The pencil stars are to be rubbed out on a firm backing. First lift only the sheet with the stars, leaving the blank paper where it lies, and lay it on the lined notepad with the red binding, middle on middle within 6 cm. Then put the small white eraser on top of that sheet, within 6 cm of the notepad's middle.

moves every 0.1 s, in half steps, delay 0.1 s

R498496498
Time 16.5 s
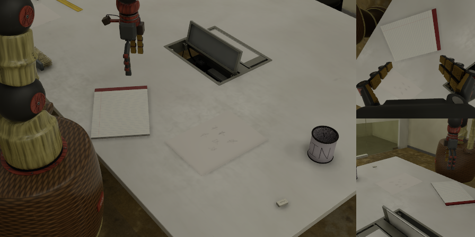C540 R454736616500600500514500599132e419596546

R505504487500494500500
R520518469500484500492
R529528457500474500500
R533530454502466500484
R531530452502464500500
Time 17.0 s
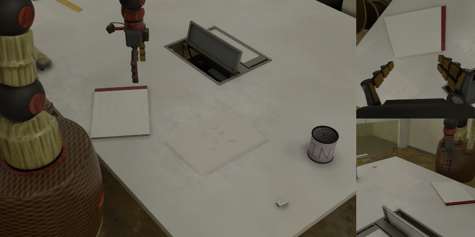C540 R459741610500600500500500600122e421597546

R528528457500464500487
R526524462500464500500
R524524462500464500482
R523524462500464500500
R521522465502462498487
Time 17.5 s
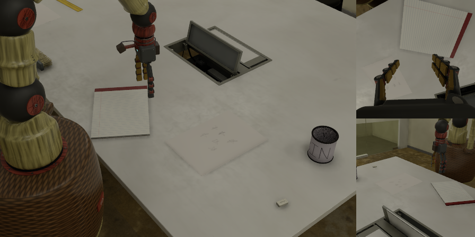C540 R467748600499600501469499595098e427599544

R521522467502462498500
R522522469500464500485
R521524467500464500500
R522524469500464500488
R519524467500464500500
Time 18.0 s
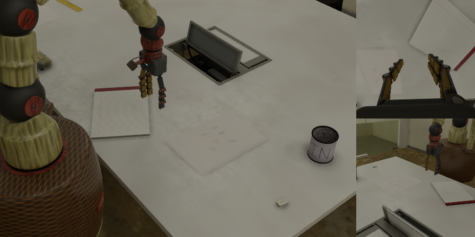C540 R474756591498600501436498577075e433602542

R522526469500464498493
R521528467502462498500
R521528467502462500500
R521530465500464500500
R523534466500464500500
